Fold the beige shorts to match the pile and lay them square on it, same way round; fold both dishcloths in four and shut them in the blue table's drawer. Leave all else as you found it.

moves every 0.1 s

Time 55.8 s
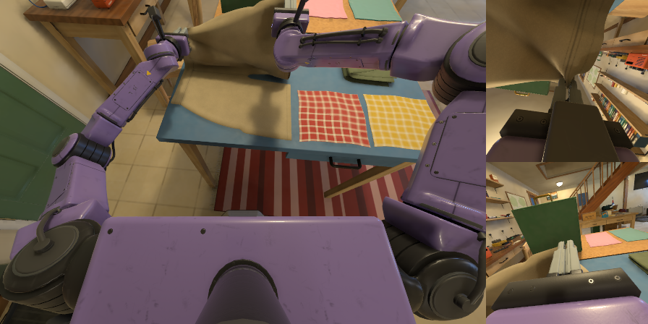C566 R538565416510490599600500490004e585538305 L448590425510517598400500510010e399595300 E500566

R498523473 L498514481
R498523473 L498514482
R498524472 L498514482
R498525471 L499514483
R497525470 L499514483e494514486
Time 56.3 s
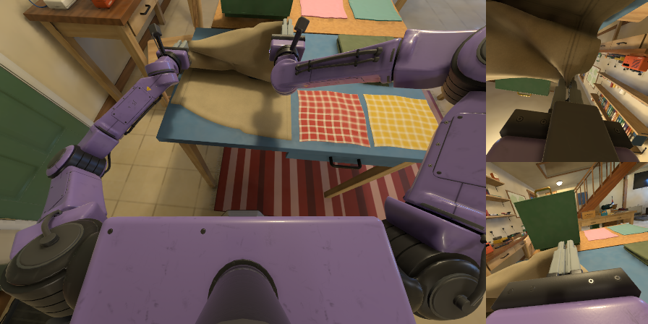C566 R537575404510490599600500490004e587537304 L447596417510517598400500510010e395599294 E500566

R498526470 L500514484e506531484
R497525469 L500513485e518547481
R498526470 L498513486e523549479
R497525470 L496513486e515535481
R497525470500500500500 L496512486500500500500e503519484
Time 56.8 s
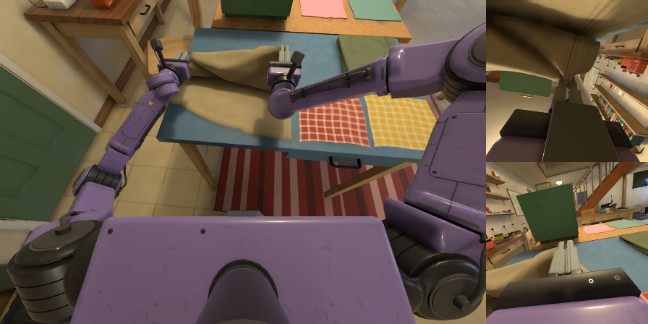C566 R536586391510490599600500490004e585537304 L446603410510518598401500510010e399614286 E500566

R497524470499500500500 L498511486499500500500
R498524470498500500500 L498512487498500501500
R498524471497500500500 L499511487498500501500
R498524471497500500500 L499512487498500500500
R498524471497500500500 L499511487498500500500
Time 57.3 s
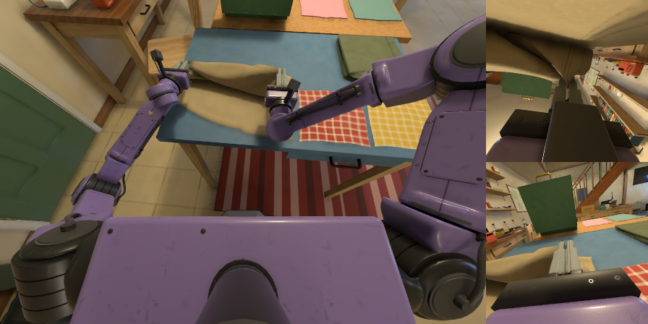C566 R534595379509492599600500491004e582537306 L446607405510520598401500510010e397617281 E500566

R497524470497500500500 L498511488497500500500
R497524470497500500500 L499511488
R497524471497501500500e481502506 L499511489497500500500
R498522473497501500500e480503506 L499510489
R498520475497501500500e481503505 L499509491498500500500
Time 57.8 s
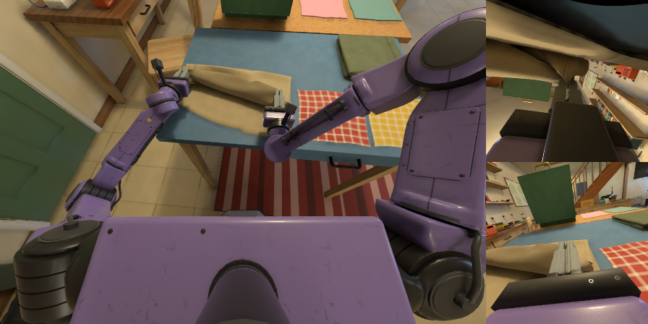C566 R533606367509497600600500491004e575539308 L445612400510523597401500510010e395617277 E500566

R499516479 L499507492
R499512484498500500500 L500505495499500501500
R499507491 L500503497
hold
hold
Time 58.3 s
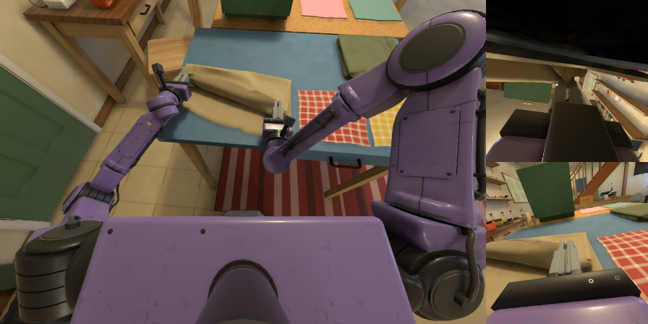C566 R533612359509500600600499491004e570540309 L445614397510525596401500510010e394617276 E500566

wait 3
R501500498 L500500498
R500500497 L499500496499500500500
R500501494499500500500 L499500493
R499501493 L499500490e492495495
R500501491499501501500 L499501488e491495493
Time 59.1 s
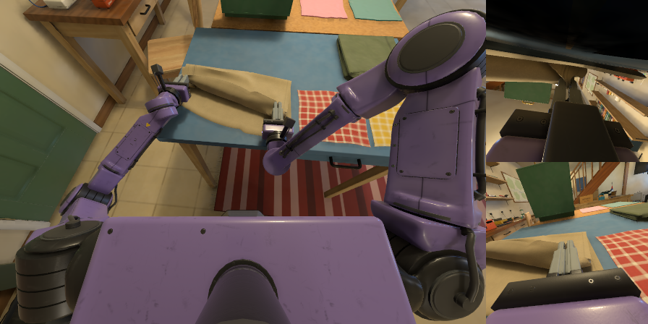C566 R532612358509500600600499491004e570540309 L445614395510526596401500511010e392617274 E500566

R500501490499501501500 L499501486499499500500e491494492
R500501489 L499501486e491494492
R499502489498500500500 L499501486e490492493
R499502490 L499501487499500500500e489491494
R499501491 L499501488498500500500e489490495
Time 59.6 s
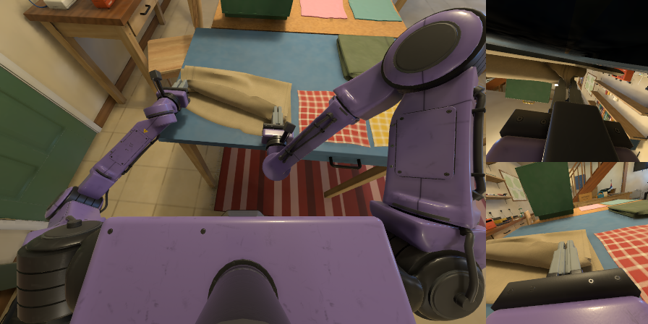C566 R532613354510502599600500490004e568539309 L444615390509526596400500510010e388614271 E500566

R500501493499500500500 L500501490e490490497
R500501494 L500500493e492490499
L500500496
hold
hold
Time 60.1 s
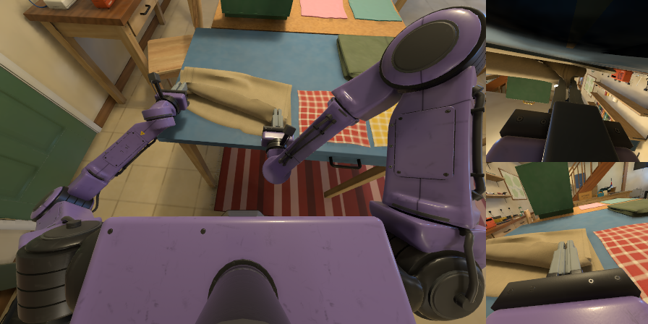C566 R532613352510503599600500490004e567539309 L444615386509528596400500510010e385611270 E500566

hold
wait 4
R500500500500500500510 L500499497499500500504
R500500500500500500505 L499499495498500500510e494492500
L499499493e491488499
L499499493498500500493e491486500
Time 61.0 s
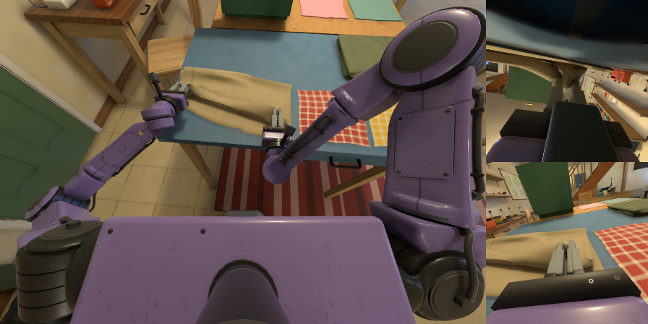C566 R532613352510503599600500490009e567539309 L444615385509530595400500510020e383609270 E500566

R500500499498500500500 L500500494498500500500e493488500
R500500499497500500504 L500500495499500500505e494490500
R499500497496500500500 L499501495e494491499
R498500497496500501500 L499500496e494491499
R498501496495500501500 L499500496499500500503e495491500
